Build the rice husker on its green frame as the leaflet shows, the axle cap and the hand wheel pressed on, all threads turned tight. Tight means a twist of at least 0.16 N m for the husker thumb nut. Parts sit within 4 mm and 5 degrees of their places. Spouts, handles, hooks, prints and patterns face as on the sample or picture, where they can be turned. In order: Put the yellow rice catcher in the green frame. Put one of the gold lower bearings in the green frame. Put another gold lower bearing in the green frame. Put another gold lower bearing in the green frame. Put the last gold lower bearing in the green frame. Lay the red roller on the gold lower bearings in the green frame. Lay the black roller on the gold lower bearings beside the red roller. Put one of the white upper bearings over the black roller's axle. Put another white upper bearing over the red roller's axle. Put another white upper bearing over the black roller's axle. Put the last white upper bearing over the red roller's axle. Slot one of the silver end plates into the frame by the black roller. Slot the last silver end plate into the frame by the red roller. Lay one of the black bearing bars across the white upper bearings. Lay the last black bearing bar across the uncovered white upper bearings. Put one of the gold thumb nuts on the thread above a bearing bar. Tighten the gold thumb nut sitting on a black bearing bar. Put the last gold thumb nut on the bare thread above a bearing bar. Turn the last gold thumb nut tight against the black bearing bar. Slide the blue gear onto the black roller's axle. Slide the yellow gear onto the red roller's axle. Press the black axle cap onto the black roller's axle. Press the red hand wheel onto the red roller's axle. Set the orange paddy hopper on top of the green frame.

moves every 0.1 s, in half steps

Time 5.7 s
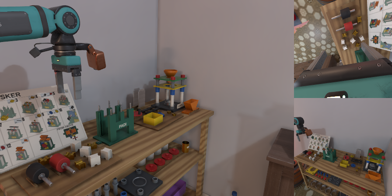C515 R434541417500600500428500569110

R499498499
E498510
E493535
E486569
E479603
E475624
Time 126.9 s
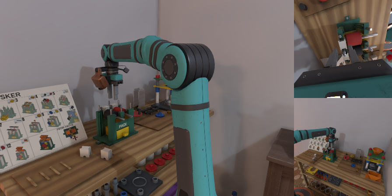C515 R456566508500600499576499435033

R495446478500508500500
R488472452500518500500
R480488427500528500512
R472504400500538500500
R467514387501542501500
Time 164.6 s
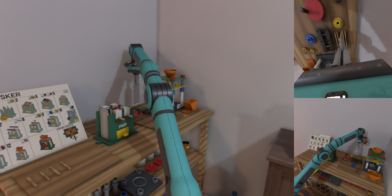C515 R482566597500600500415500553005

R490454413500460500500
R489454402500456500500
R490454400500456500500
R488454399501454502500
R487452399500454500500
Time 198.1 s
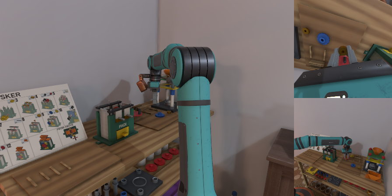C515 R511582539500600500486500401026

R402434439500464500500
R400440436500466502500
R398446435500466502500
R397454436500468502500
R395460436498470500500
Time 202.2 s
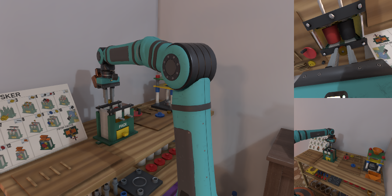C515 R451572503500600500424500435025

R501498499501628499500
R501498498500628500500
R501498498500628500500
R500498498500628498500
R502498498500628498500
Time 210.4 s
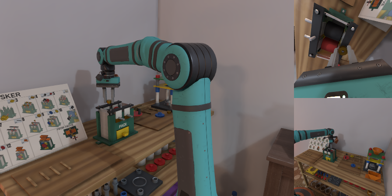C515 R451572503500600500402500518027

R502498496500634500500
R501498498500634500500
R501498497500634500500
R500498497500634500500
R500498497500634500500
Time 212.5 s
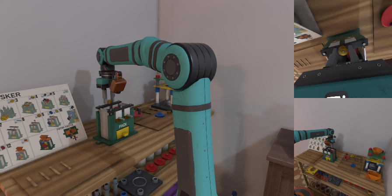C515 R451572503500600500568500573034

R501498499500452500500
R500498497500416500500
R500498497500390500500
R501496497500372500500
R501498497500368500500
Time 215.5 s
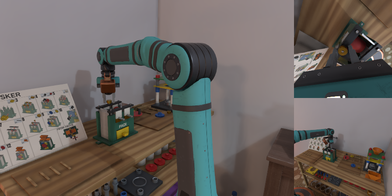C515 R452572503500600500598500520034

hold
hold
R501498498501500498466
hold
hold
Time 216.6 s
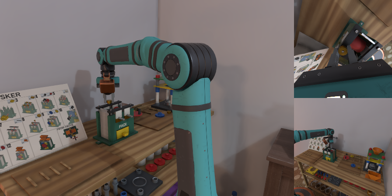C515 R451572503500600500600500504027

R500498498500628500500
R502498498500632500500
R501498497500634500500
R501498497500634500500
R501498499500634500500
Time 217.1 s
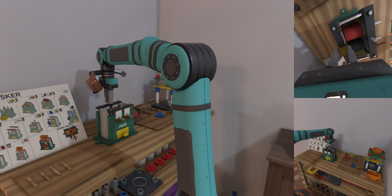C515 R451572503500600500557500418027

R501498498500634500500
R501498498500634500500
R502498498500634500500
R502498498500634500500
R502498498500634500500
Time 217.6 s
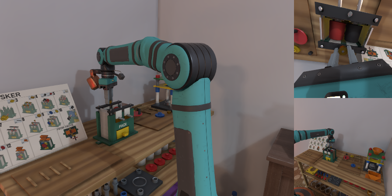C515 R451572503500600500459500409027

R501498497500634500500
R502498496500632500500
R501498496500632500500
R502498497500634500500
R501498496500634500500
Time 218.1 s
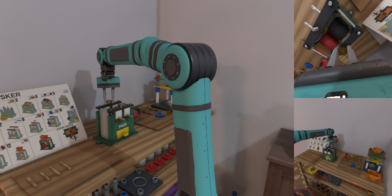C515 R451572503500600500401500487027

R501498496500634500500
R502498496500634500500
R501498498500634500500
R501498497500634500500
R500498497500634500500
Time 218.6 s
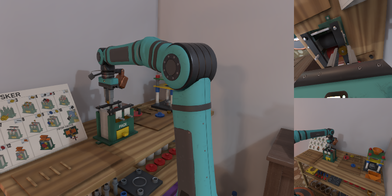C515 R452572503500600500438500578027

R500498497500634500500
R501498498500634500500
R501498498500634500500
R500498498500630500500
R500498498500610500500
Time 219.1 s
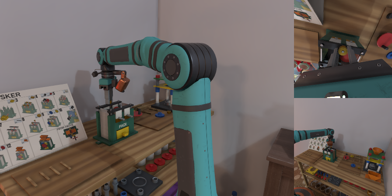C515 R452572503500600500535500594027

R501498497500584500500
R501498497500550500500
hold
hold
hold
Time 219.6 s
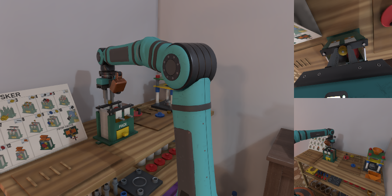C515 R452572503500600500568500573027

R500498497500500500510
R500498497500500500507
hold
hold
R501496499500496500500
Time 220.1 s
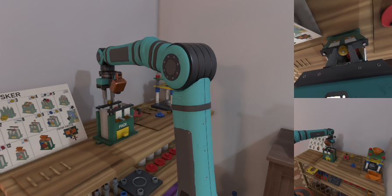C515 R451573503500600500568500573034

R501496499500478500500
R501496499500452500500
R500498497500416500500
R500498497500388500500
R501498497500372500500
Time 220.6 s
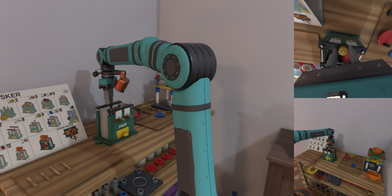C515 R452572503500600500521500598034

R501498497500368500500
R500498498500366502500
R500498498500366502500
R501496498500366500500
R501496498502366501500
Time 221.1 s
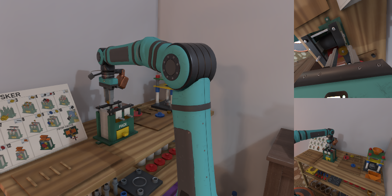C515 R452572503500600499427501569034

R501498498502366501500
R500498497501366502500
R501498497500366500500
R501496498500366500500
R502498498500368500500
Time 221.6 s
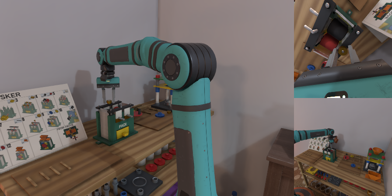C515 R452572503500600500404500473034

R500498498500368500500
R501498498500366500500
R499496497500366500500
R501496499499366501500
R501496497499366503500
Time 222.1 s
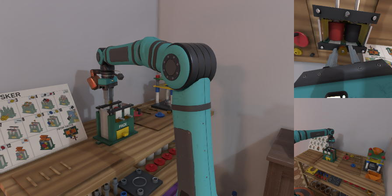C515 R452572503500600500473500404034

R501498497501366502500
R500498498500366500500
R500498498500368500500
R500498498500368500500
R501498498500366500500
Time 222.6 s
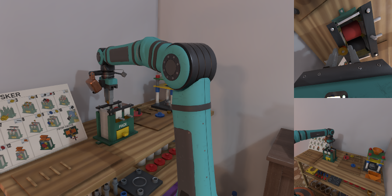C515 R451573503500600500568500427034

R502496497500366500500
R502498499500366500500
R502498499500370500500
R499498498500390500500
R500498498500416500500
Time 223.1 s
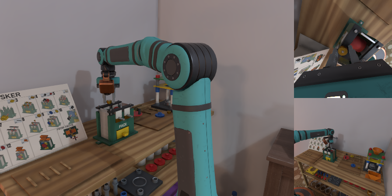C515 R452572503500600500599500514034

R500498498500450500500
hold
hold
R501496498501500498466
hold
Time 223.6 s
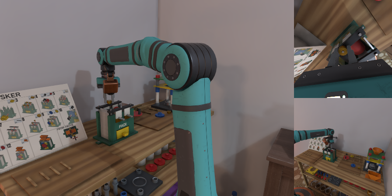C515 R451572503500600500596500530025

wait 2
R501498498500504500500
R501498498500524500500
R501498498500550500500
R501498498500584500500
R500498498500610500500
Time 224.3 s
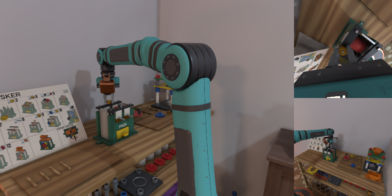C515 R451573503500600500600500504025

R500498498500628500500
R502498498500632500500
R501498497500634500500
R501498497500634500500
R500498497500634500500
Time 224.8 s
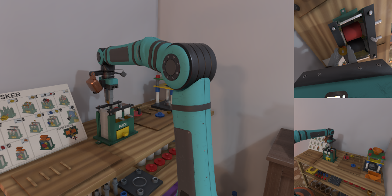C515 R451573503500600500557500418025

R501498498500634500500
R501498498500634500500
R500498498500634500500
R502498498500634500500
R502498498500634500500
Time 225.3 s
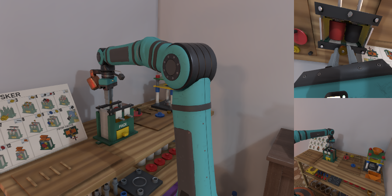C515 R451573503500600500459500409025

R501498497500634500500
R500498497500634500500
R500498497500632500500
R501498498500632500500
R501498496500634500500
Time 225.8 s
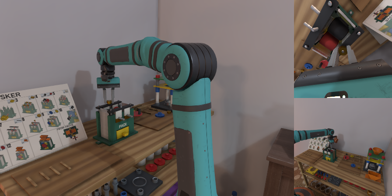C515 R451573503500600500401500487025

R500498498500634500500
R502498498500634500500
R501498498500634500500
R501498497500634500500
R500498497500634500500
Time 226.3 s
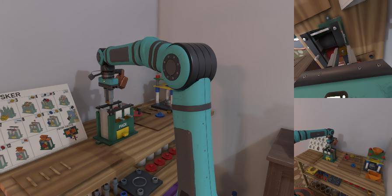C515 R451573503500600500438500579025

R500498497500634500500
R501498498500634500500
R501498498500634500500
R500498498500630500500
R502498498500610500500
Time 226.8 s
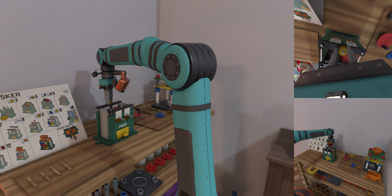C515 R451573503500600500535500594025

R501498497500584500500
R501498497500550500500
hold
hold
hold
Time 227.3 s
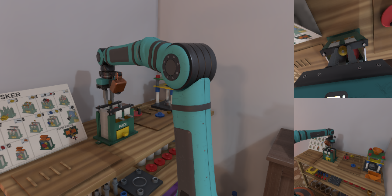C515 R451573503500600500568500573025

R500498497500500500510
R500498497500500500509
hold
R501496499
R501496499500496500500
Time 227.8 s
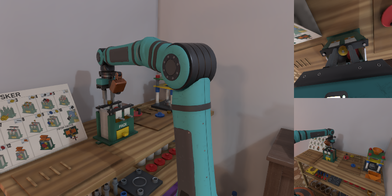C515 R451573503500600500568500573034

R501496499500478500500
R500498497500452500500
R500498497500418500500
R500498497500392500500
R501498497501376502500
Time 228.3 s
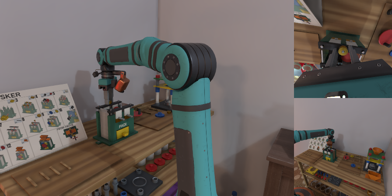C515 R451573503500600500523500597034

R501498497501370502500
R502496498500368500500
R500496498500368500500
R501498498500368500500
R501498498502370501500
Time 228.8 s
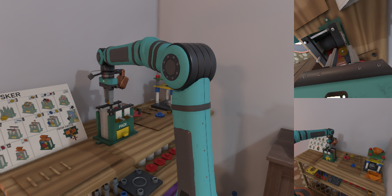C515 R451573503500600499430501571034

R501498498502370501500
R500496497501370502500
R501498497500370500500
R501498498500370500500
R502498498500368500500
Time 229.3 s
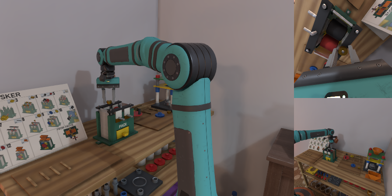C515 R452573503500600500402500479034

R500498498500368500500
R501496498500368500500
R501496498500370500500
R501496498499370502500
R500498497498370501500
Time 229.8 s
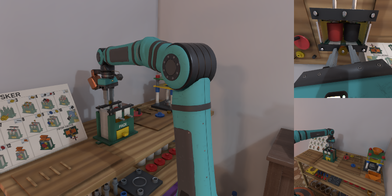C515 R452573503500600500466500406034

R501498497500370500500
R500498498500370500500
R500498498500368502500
R500498498500368502500
R501498498500368500500
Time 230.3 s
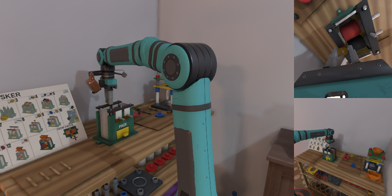C515 R451573503500600500561500421034

R501496498500374500500
R501498499500392500500
R502498499500418500500
R501498497500452500500
hold
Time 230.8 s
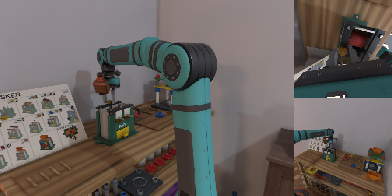C515 R452573503500600500597500477034

R500498498500494500500
R501496498500500500466
hold
hold
hold
R501496498500504500500
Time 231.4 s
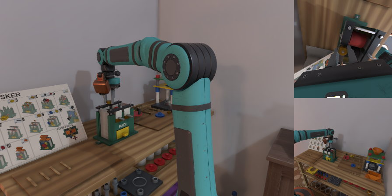C515 R451573503500600500597500477027

R501496498500522500500
R501496498500546500500
R501496498500580500500
R501498497500606500500
R501496497500622500500
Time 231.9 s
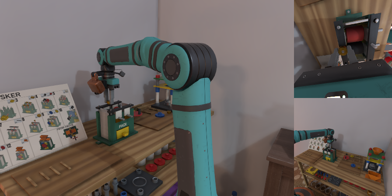C515 R451573503500600500574500432027

R500496497500626500500
R500496497500628500500
R501496498500628500500
R501496498500628500500
R500496498500628500500
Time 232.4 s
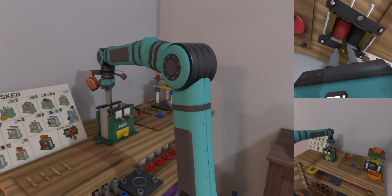C515 R451573503500600500485500401027

R502496498500628500500
R501496498500628500500
R501496497500626500500
R500496497500626500500
R500496497500628500500
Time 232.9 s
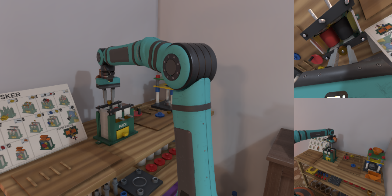C515 R451573503500600500410500457027

R501496498500628500500
R501496498500628500500
R500496498500628500500
R502496498500628500500
R501496498500628500500
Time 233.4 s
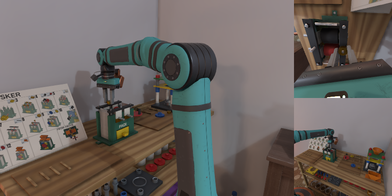C515 R451573503500600500414500552027

R501496497500628500500
R500496497500624500500
R501496499500608500500
R501498498500584500500
R501498498500548500500
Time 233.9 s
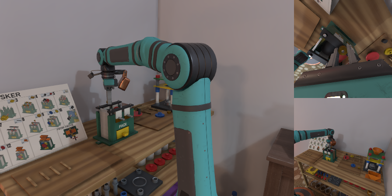C515 R452573503500600500478500598026

R501498498500522500500
hold
hold
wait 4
R500498498500518500500
R500498498500532500500
